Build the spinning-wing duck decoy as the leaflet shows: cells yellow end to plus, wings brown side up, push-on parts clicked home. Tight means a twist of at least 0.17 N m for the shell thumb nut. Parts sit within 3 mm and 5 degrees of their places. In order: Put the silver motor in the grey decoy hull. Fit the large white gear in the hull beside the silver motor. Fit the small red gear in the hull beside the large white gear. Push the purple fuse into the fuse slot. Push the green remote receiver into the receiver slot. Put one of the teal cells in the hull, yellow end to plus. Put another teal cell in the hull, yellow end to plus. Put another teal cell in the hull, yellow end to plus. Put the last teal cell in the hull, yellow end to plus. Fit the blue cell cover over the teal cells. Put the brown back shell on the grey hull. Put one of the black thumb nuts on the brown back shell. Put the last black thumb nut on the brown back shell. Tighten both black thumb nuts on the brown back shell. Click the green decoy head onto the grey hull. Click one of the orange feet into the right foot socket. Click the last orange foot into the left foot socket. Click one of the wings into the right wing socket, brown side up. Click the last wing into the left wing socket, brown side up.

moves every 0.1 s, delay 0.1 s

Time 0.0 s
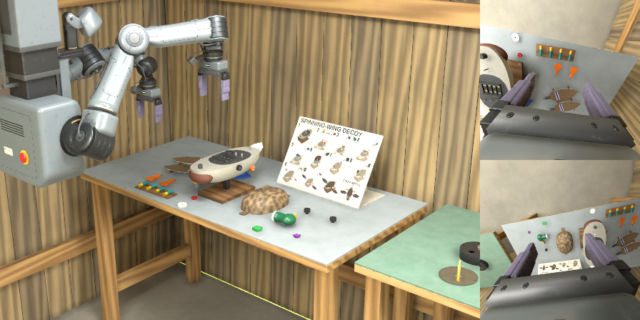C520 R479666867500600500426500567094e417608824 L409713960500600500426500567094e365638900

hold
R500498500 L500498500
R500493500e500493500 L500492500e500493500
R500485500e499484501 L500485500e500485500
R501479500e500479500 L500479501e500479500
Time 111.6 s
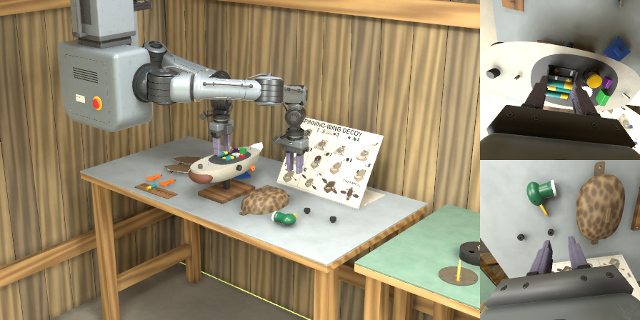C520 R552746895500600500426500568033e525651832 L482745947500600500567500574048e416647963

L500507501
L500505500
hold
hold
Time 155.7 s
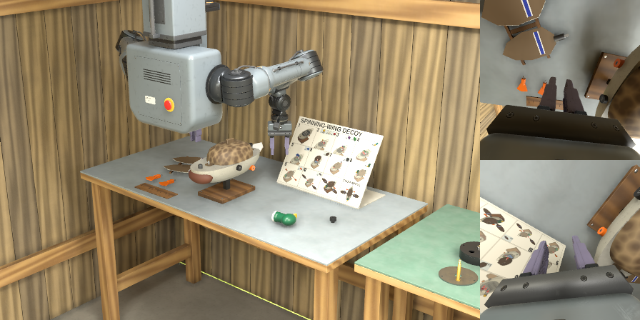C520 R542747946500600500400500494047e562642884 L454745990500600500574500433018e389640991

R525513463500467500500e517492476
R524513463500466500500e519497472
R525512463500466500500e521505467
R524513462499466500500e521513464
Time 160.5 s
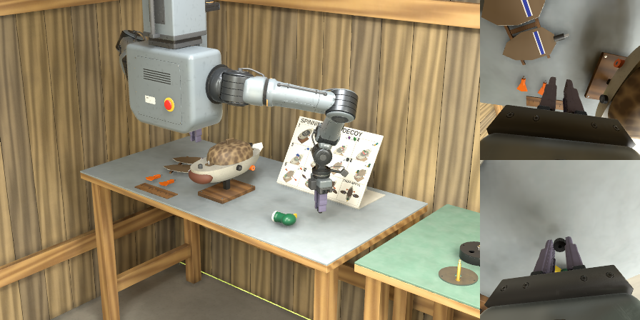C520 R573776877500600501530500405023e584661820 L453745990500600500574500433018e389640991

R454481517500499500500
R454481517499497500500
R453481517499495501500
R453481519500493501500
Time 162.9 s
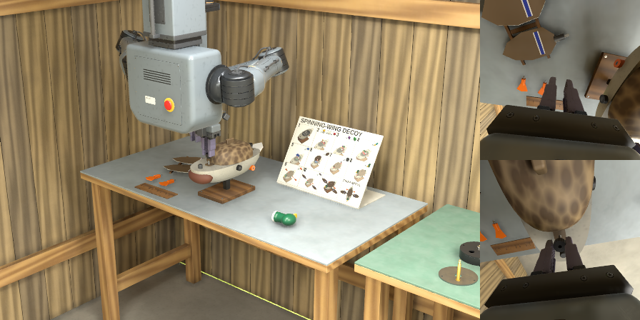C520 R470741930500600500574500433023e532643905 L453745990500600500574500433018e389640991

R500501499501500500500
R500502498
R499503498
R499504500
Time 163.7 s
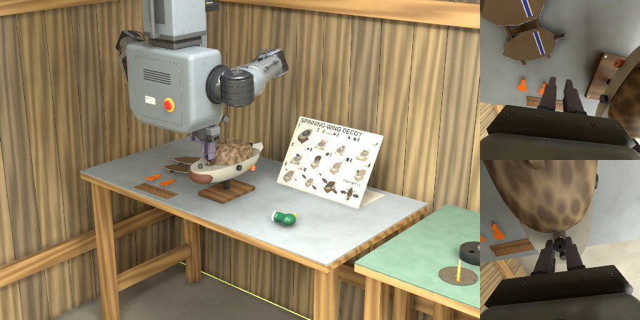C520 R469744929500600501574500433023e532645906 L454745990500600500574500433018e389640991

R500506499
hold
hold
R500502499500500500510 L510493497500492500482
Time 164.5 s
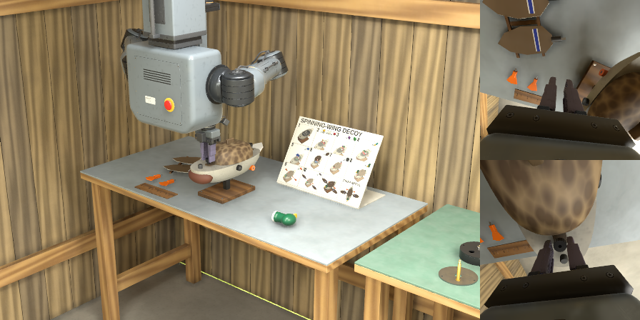C520 R469746929500600501574500433033e531646906 L462740988500600500590500455018e396639992

L532487491500448500500e529496502
L530489491500448500500e530495500
R500499500 L530490493500448500500e528491499
R500491500 L529491493500448499500e529492497
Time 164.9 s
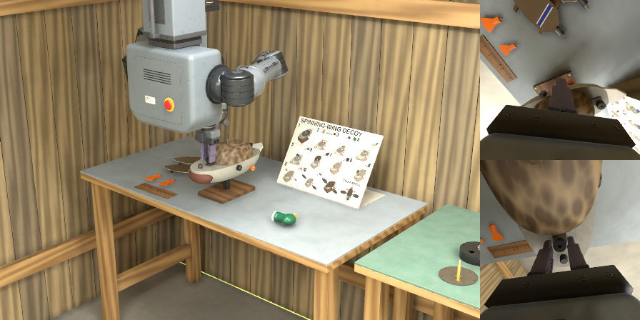C520 R469746929500600501574500432030e532646906 L476734984499600500595500532000e409638993

R500482500 L529491493500448499500e530488495
R500479500 L529493492500448500500e530493495
R500481500500496500470 L530494492500449500500e530497494
R500489500500475500500 L532497491500449500500e531498493
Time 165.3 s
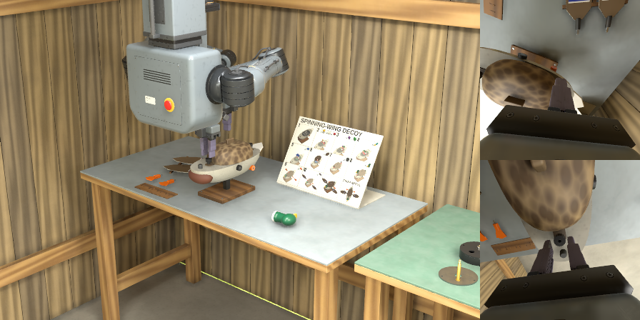C520 R469739929500600501574501433030e533641905 L491730980499600500534500594000e426633991

R500498500499454500500 L534500491500448500500e533497491
R500503500499446500500 L536508490500448499500e535506490
R500504500500444500500 L535515491501452499500e534518490
R500503499500444500500e492482500 L523520493500469500500e524519493
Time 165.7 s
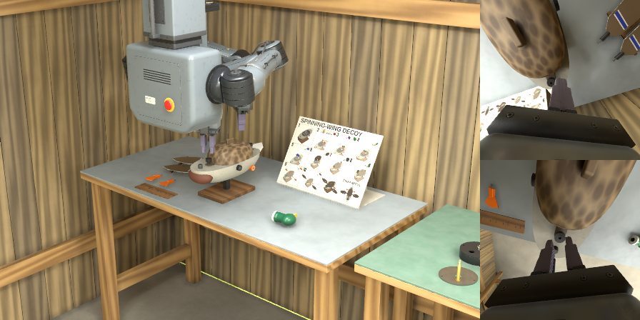C520 R469738929500600500599500484016e531636905 L504731976499600500466500594000e437634988

R500502500500444500500 L510521498500487500500
R500503500500444501500 L503518501
R500503500500443501500 L501514499
R500503500500443500500e497495500 L500507500
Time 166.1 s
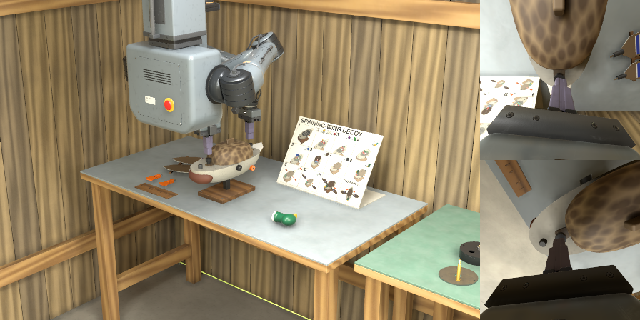C520 R470739929500600500576500565000e527629905 L511740975499600500440499580000e445641985

R500503500500444500500e500505501
R500503500500444500500e500504501
R500503500500443500500e501505501
R500503500500444500500e503504500
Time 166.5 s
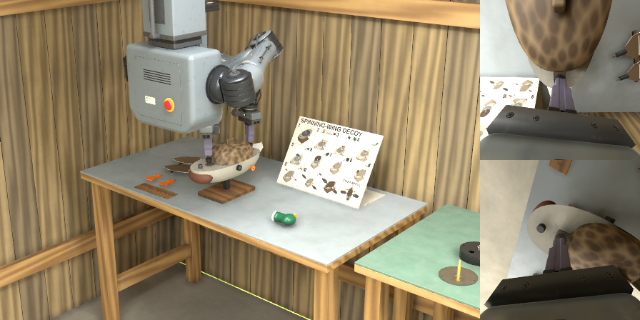C520 R470740929500600500488500599000e526629906 L511741975499600500440499580000e445642985

R500503500500448500500e502502500 L500501500
R500505500500467500500 L500503500
R500507500 L500507500
R500508500 L500508500
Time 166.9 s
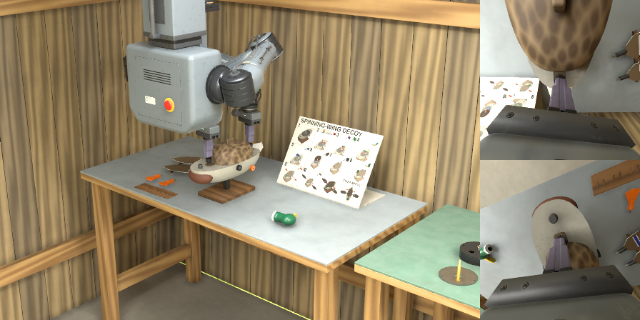C520 R470742929500600500433500574000e526631906 L511742975499600500440499580000e445643985

R500506500 L500506500
R500504500 L500503500
hold
hold
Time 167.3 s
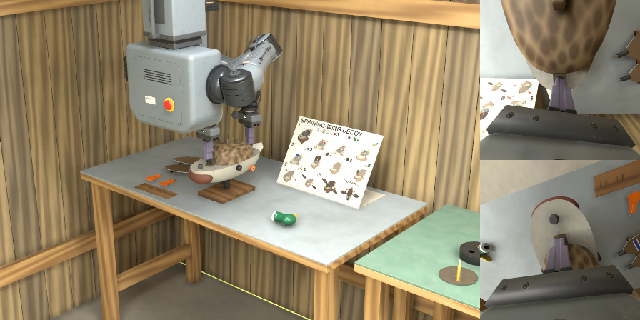C520 R470744929500600500433500574000e525631906 L511744975499600500440500580000e445644985

R500504500500524500500 L500504500500524500500
R500503500500549500500 L500504500500549500500e506488496
R500503500500558500500 L500504500500558500500e507483495
R501503500500559500500 L500504500500559500500
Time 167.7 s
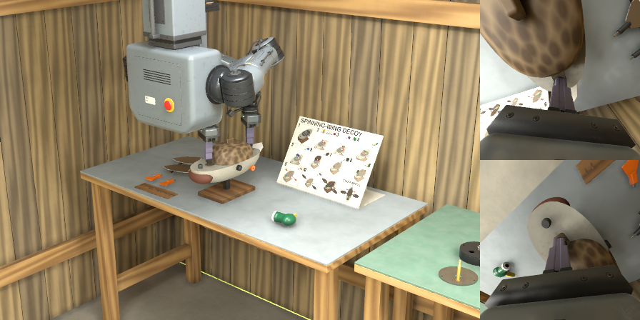C520 R469744929500600500474500597000e527635906 L511744975500600500483500599000e446641985

R501503500500558500500 L500504500500559500500
R501503499500558500500 L500504499501559500500e509487493
R501503499500559500500 L500504499501559500500e510485492
R501503499500558500500 L500504499500559501500e505493496
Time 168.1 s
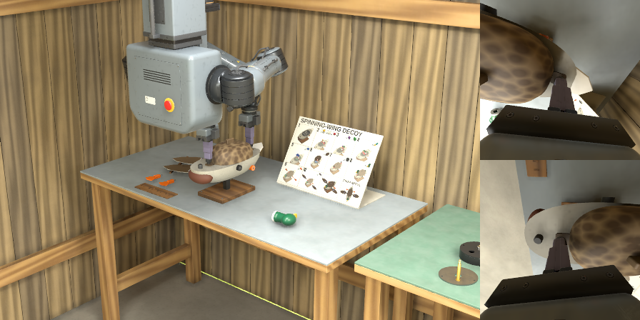C520 R469744929500600500558500581000e531643906 L511744975500600500567500575000e449634983

R501503498500558500500e503510499 L500504499500559501500e504497497
R500503498500558500500e501505499 L500504499500559500500e502501499
R500503498500558500500e501504500 L500504499500560500500e500504501
R500503498500558500500e500502500 L500504499500559500500e501502500
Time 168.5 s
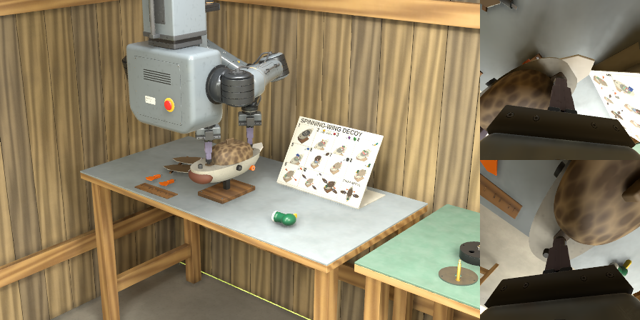C520 R470744929500600501600500506000e533648905 L511744975500600500600500494000e450632981

R500504498499558500500e500501500 L500504499500559500500e502500499
R500504498499558500500e500501500 L499504499500559500500e501503500
R500503498500558500500e500501500 L499504499500559500500e502501499
R500504498500558500500e500501500 L499504500500559500500e502501499
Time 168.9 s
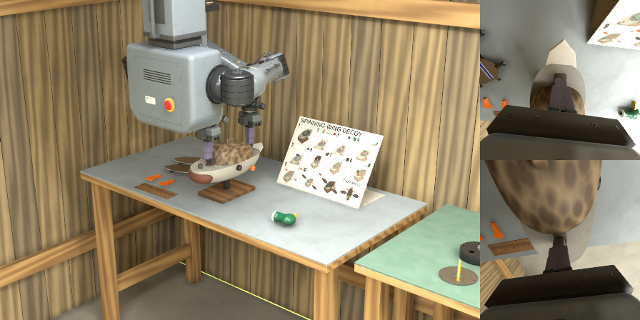C520 R470744929500600500568500427000e533648905 L511744975500600500558500418000e450632981

R500504498500558500500e501505500 L499504500500559500500e500504501
R500504498499558500500e500502500 L499504500500558500500e501503500
R500504498499558500500e500503500 L499504500501559500500e502501499
R500504498500558500500e499500500 L499504500501559500500e501502500
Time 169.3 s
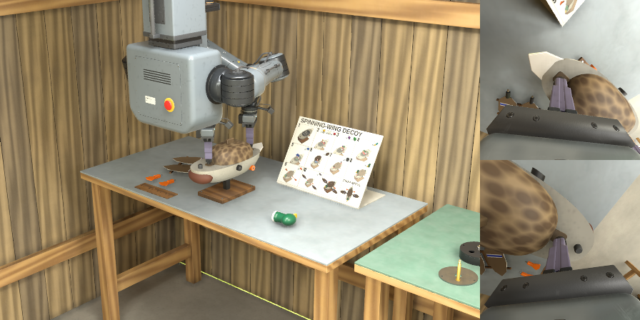C520 R470744930500600500486500401000e533648905 L511744975500600500473500404000e450631981

R500504498500558500500e501502500 L500504500500559501500e503502499
R500504498500558500500e500500500 L500504500500559501500e501502500
R500504498500558500500e500505500 L499504500500559500500
R499503498499554500500e503512498 L499503500500555500500
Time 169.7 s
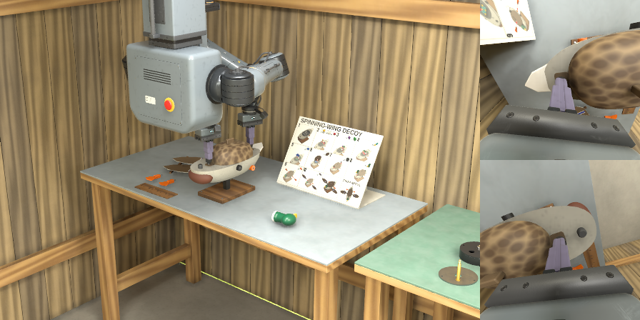C520 R470744929500600501409501458000e533648905 L511744975500600500404500472000e451630981

R499500498499533501500 L498500500500534501500
R499497498500507501500e504508498 L499497500501508501500
R500496499500477500500 L500496500501477500500e491511508
R500498500500454500500 L501497500500453499500e488521512
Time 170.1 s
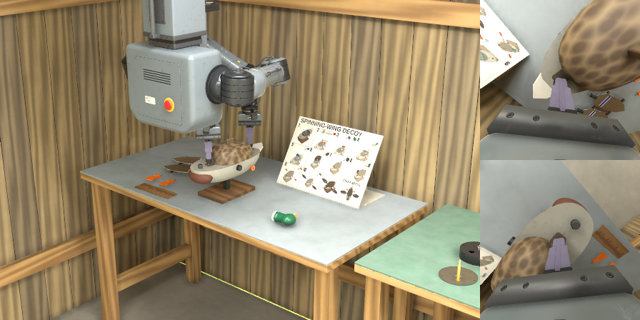C520 R469743929499600500402499478000e534652904 L511743974499600501400499495000e452628979

R500499500500444500500 L499500500500443500500
R501499500500442500500 L500500500500442500500
R500500500500441500500e494482502 L500501500500442500500
R499500501501442500500 L500501500500442500500
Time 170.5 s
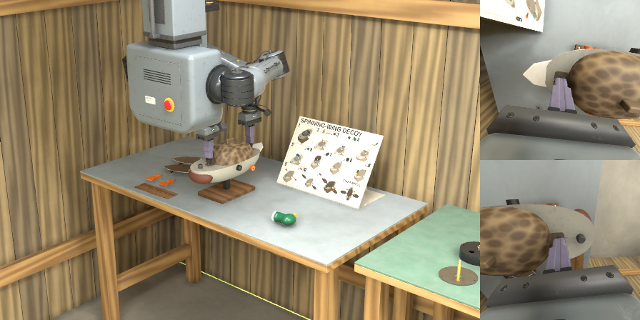C520 R470743929500600500463500407000e532644905 L511743975499600500448500414000e447638984

R500500500500442500500 L500500500501442500500e495510504
R500500500500442500500 L500500500501442500500
R500500500500442500500e491481501 L500501500500442500500e497510502
R500500500500442500500 L500501500500442499500
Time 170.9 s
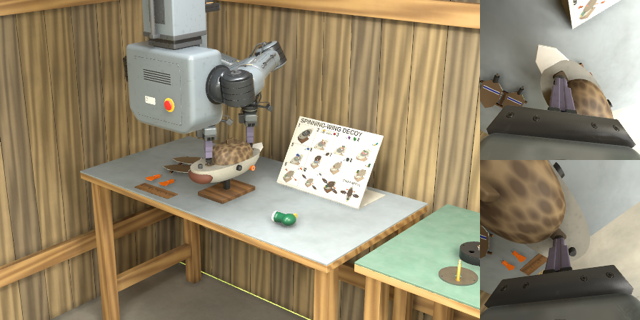C520 R470743929500600500539500408000e530638906 L511743974499600500524500403000e446642985

R500500500500442500500 L500500500501442499500e497509501
R500501500500442500500e496492500 L500500500500442500500e500503500
R500500500500442500500e500499500 L500500499500442500500e501500499
R500500500500442500500e501500500 L500500500500442500500e501500500
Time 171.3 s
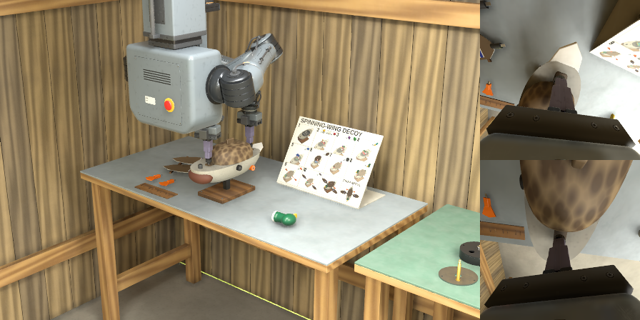C520 R470743929500600500596500473000e526631906 L511743975500600500591500458000e444645986

R500500500500442500500e502501500 L500500500500442500500e501498499
R500501500500442500500e500499500 L500500500500442500500e500500500
R500500500500442500500e501500500 L500500500500442500500e499499499
R500500500500441500500e501500500 L500501500500441500500e499501499
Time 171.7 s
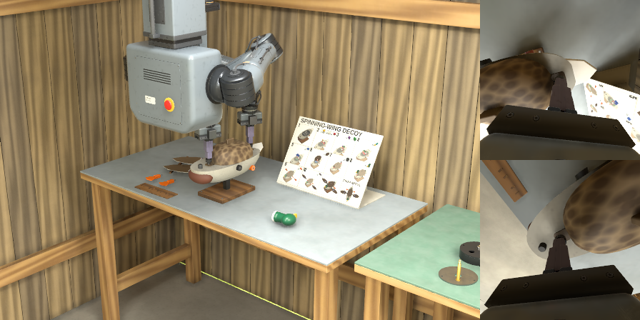C520 R470743929500600500582500558000e526631906 L511743974500600500590500544000e445645986

R500500500500442500500e501500500 L501500500501442500500e500500499
R500500500500442500500e501501500 L500500500500442500500e499501499
R500500500500441500500e499498500 L500500500500442499500e499498499
R500500500500442500500e497496500 L499501500500442500500e500501500
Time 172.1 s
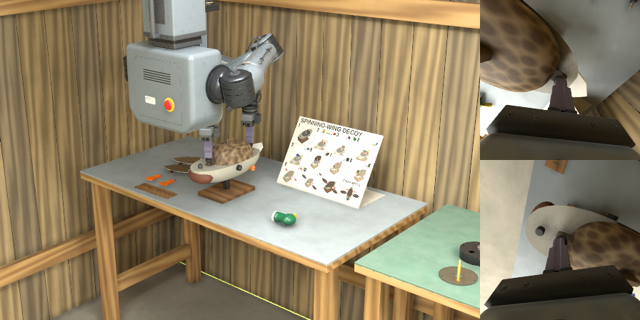C520 R470743929500600500506500600000e526631906 L511743975500600500522500598000e445645986

R500502500500442500500e499501500 L500501500500441500500e502500500
R500503500500446500500e500500500 L500503500500445500500
R500504500500466500500 L500504500500467500500
R500505500500492500500 L500506500500493500500
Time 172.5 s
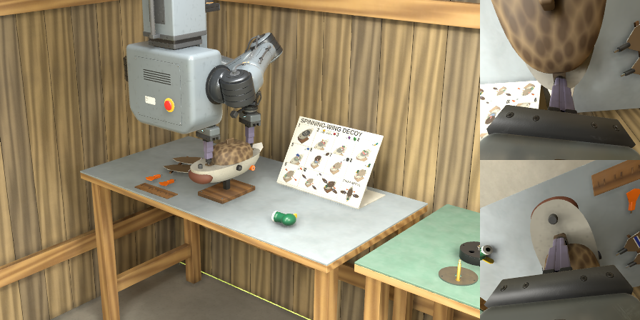C520 R470744929500600500431499573000e526631906 L511744975499600500443500582000e445646986

R500504501500523500500 L500504500500523500500e502495500
R500504501500548500500 L500504500500547500500e504489498
R500504500500558500500 L500504500500558500500
R501504500500559500500 L500504500500560500500
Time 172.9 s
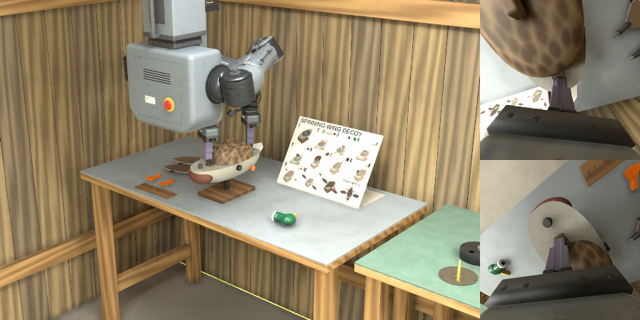C520 R469744929500600500478500598000e528636906 L511744975500600500494500600000e446643985

R501504500500560500500 L500504500500560500500
R502504499500560500500 L500504500501559500500
R502504499500559500500e507519498 L500504500501559500500
R501504499500559500500e505514499 L500504500500559501500e508486494
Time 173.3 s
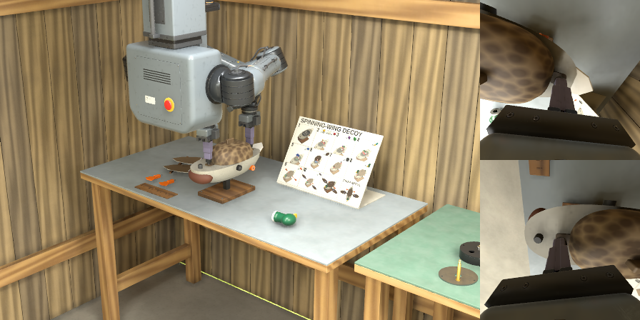C520 R469744929500600500554500584000e531642906 L511744975500600500566500575000e447639984

R501504498500560500500e505515498 L500504500500560501500e509485493
R501504498500560500500e504515498 L500504499500560500500e508485493
R501504498499559500500e503510499 L500504499500559500500e505494496
R501504498499559500500e500501500 L499504499500560500500e502501499
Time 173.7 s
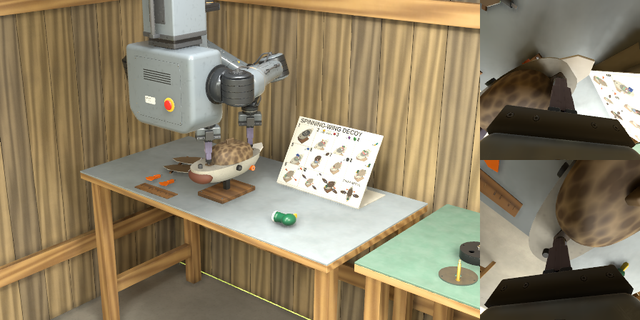C520 R469744930500600500599500510000e533648905 L511744975500600500600500495000e450632981

R501504497500559500500e500502500 L499504499500560500500e500501500
R500504497500559500500e500500500 L499504499500560500500e501502500
R500504497499560500500e500503500 L499504500500560500500e501502500
R500504497499559500500e499501500 L499504500500559500500e502501499
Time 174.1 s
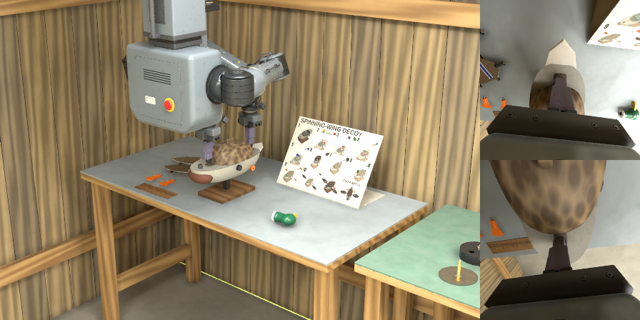C520 R470744930500600501570501429000e533648905 L511744975500600500558500419000e450632981

R500504497500559500500e501505500 L499504500501559500500e501502500
R500504497499559500500e500502500 L499504500501559500500e500504501
R499504497499559500500e500504500 L499504500500559501500e501502500
R499504497499559500500e499501500 L499504501500560501500e502502499
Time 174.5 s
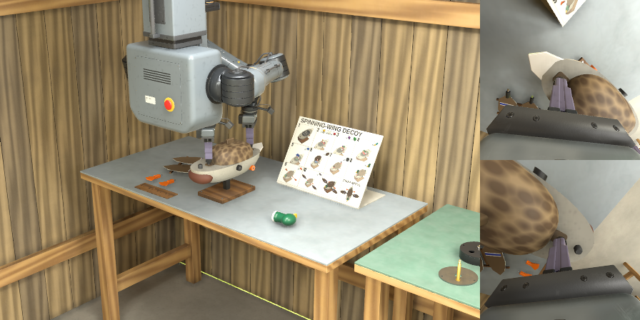C520 R470744930500600500489500401000e533648905 L511744974500600500474500404000e450632981

R499504497500560501500e500503500 L499504500500560500500e502502499
R499504498500560500500e499500500 L499504500500559500500e501499499
R499504498499559500500e499502500 L499504500500560500500
R499504498500555501500e501511500 L499504500500556500500
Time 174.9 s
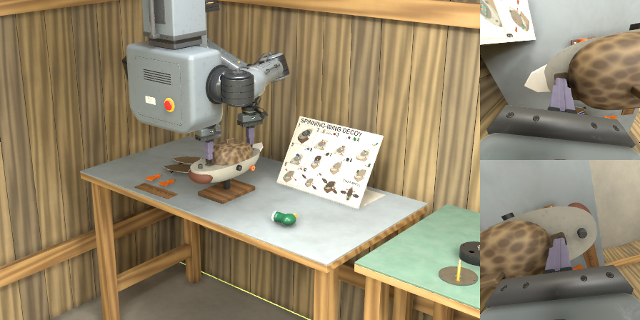C520 R470744929500600500415501447000e533648905 L511744974500600500408500461000e450631981

R499504498500535501500 L499504500501534501500
L499504501501512500500
hold
hold
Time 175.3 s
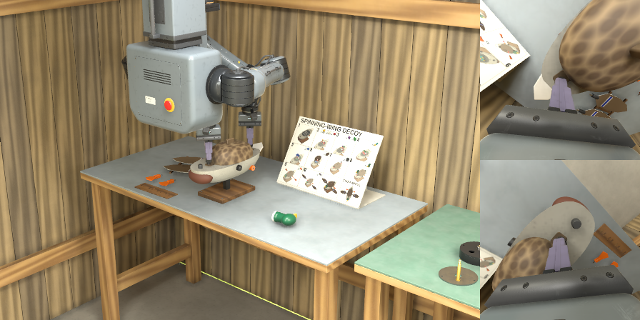C520 R470744929500600500401500486000e534651905 L511744974500600500400500502000e452628979

R499500498 L499501501
R499497498500497500500 L499498501501496500500
R500497500500476500500 L499497500500476500500e491513509
R500498501500453500500 L500497500500454500500
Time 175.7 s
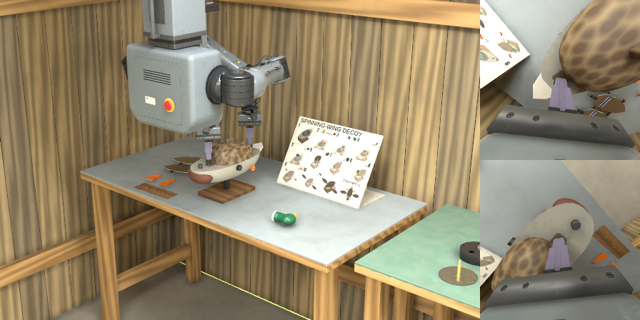C520 R470743929500600500402500479000e534650905 L511744974500600500400500494000e452627979

R499499500500444500500 L499500501500444500500
R500500499500442500500e493480502 L501500500501442500500
R500500500500441500500 L500500500500441500500
R501500500500442500500 L500500500500441500500
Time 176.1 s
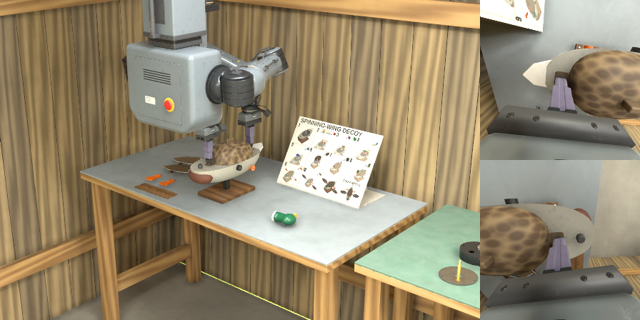C520 R470743929500600500452500412000e532643905 L511743975499600500439500421000e448635983

R500500500500442500500 L499501500501442500500
R500500500500442500500 L500501500501442500500e498509502
R500500500500442500500 L500501500500442499500
R500500500500441500500e493487500 L501500500500442499500
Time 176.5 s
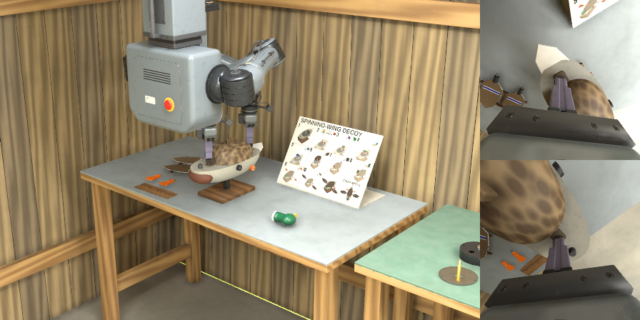C520 R470743929500600500539500408000e528635906 L511743975499600500524501403000e446641985

R500500500500442500500e496493500 L499501499500442500500e496512501
R500500500500442500500e500500500 L500500500500442500500e499506500
R500500501500442500500e500499500 L501500500500442500500e501498499
R500501500500442500500e501500500 L500500500500442500500e500498499
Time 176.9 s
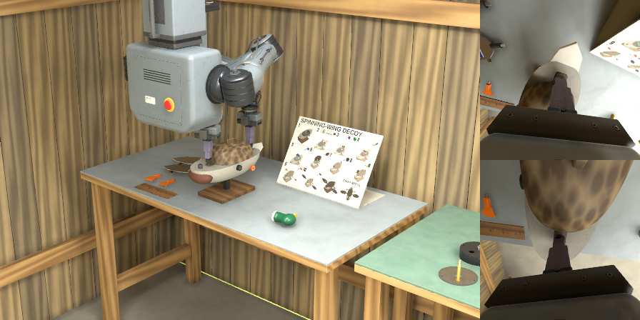C520 R470743929500600500596500473000e526632906 L511743975500600500591500458000e444646986

R500500500500442500500e501500500 L500499500500442500500e500498499
R500500500500442500500e501499500 L500500500500441500500e499501499
R500500500500441500500e502501500 L500501500501441500500e500500499
R500500500500441500500e500498500 L500501500500442500500e499501499
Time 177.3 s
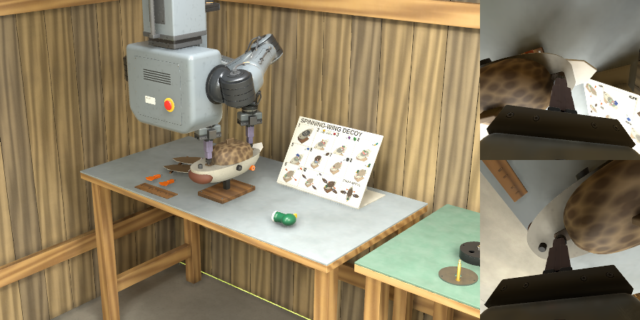C520 R470743929500600500575500567000e526632906 L511743975500600500584500554000e445645986

R500500500500442500500e501500500 L501500500500442500500e500500500
R500500500500442500500e501500500 L500500500500442500500e500498499
R500501500500442500500e501500500 L500500499500442500500e500499500
R500501500500441500500e501501500 L500500500500441500500e500500500
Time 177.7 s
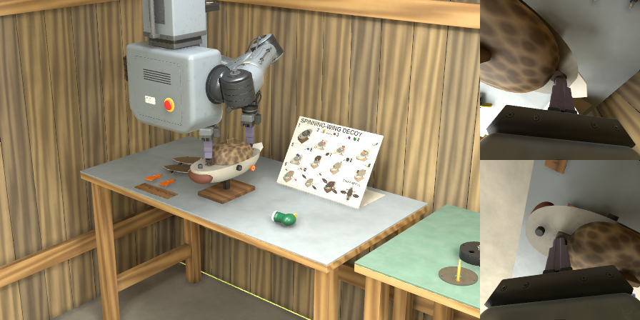C520 R470743929500600500506500600000e526632906 L511743975500600500522500598000e445645986

R500501500500442500500e499499500 L500501500500442500500e500502500
R500502500500446500500 L500502500501446500500
R500504500500467500500 L499505500500467500500
R500506500500493500500e501506501 L500506500500492500500
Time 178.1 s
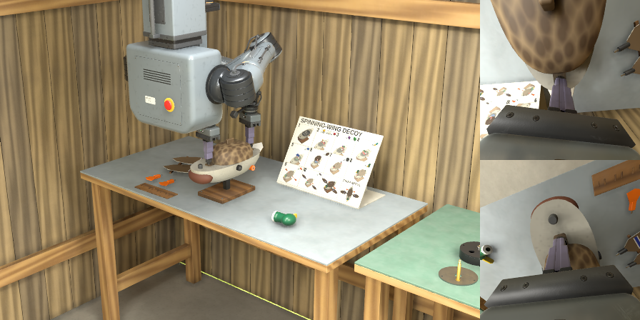C520 R470744929500600500431500572000e525630906 L511744974499600500443499582000e445647986

R500504501500523500500e513522500 L500504500500523500500e503494500
R500504500500547500500e515530500 L500505500500548500500e503489498
R500504500500557500500e512526499 L500505500500558500500e506487497
R501504500500559500500 L500505500500559500500e505490497
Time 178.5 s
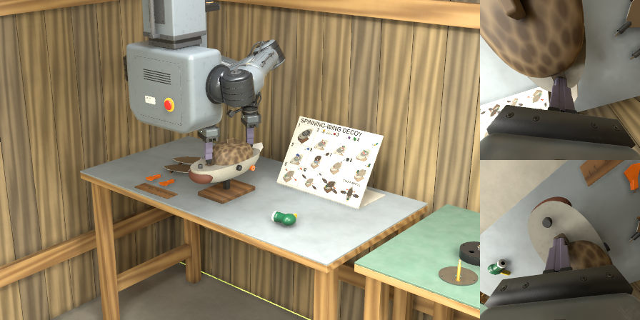C520 R469744929500600500468500595000e528637906 L511744975500600500483500599000e445645985

R501504500500560500500 L500505500500559500500e503495498
R501504499500560500500e506516498 L500505500500560500500e505492497
R501504499500560500500e505513499 L500505500501560500500e506488496
R501504499500560500500e505516498 L500505500501560500500e507487495
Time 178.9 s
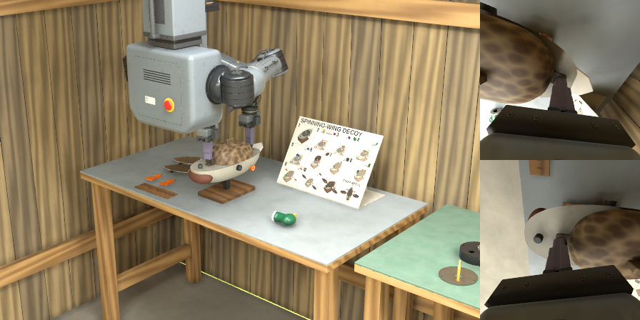C520 R469744929500600500563500578000e532646905 L511744975500600500574500567000e447638984

R501504498500559500500e504512498 L500505500500559500500e508488494
R501504498500559500500e502506499 L500505500500560500500e509488493
R501504498499560500500e501503500 L500505499501560500500e507489494
R501504497499560500500e500502500 L500505500501559500500e504496497
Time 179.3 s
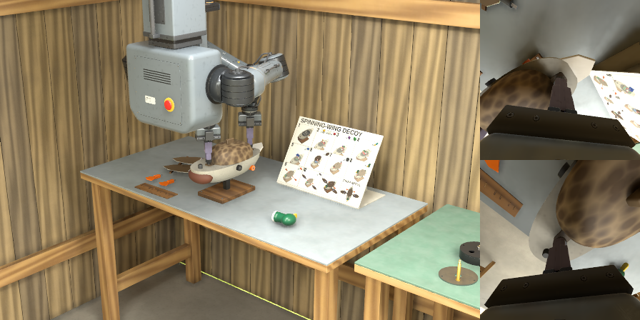C520 R469744930500600501599500511000e533648905 L511744975500600500600500495000e449633982

R501504497500559500500e500501500 L500505500500560500500e501502500
R501504497500559500500e500502500 L500505500500560500500e500505501
R500504497499559500500e501506500 L500505500501559500500e502501499
R500504496499559500500e500503500 L500505500501559500500e502501499
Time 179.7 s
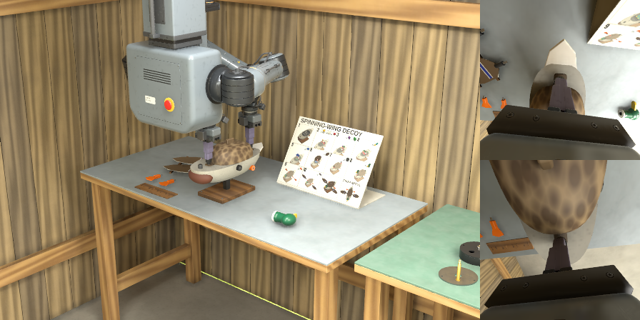C520 R470744930500600501570501429000e533648905 L511744975500600500558500419000e450632981

R500504496499559500500e500503500 L500505500500559500500e501503500
R499504496499559500500e499501500 L500505500500560500500e501502500
R499504497499560500500e500503500 L499505500500560500500e502501499
R499504497500560500500e499501500 L499505500500560500500e502502499
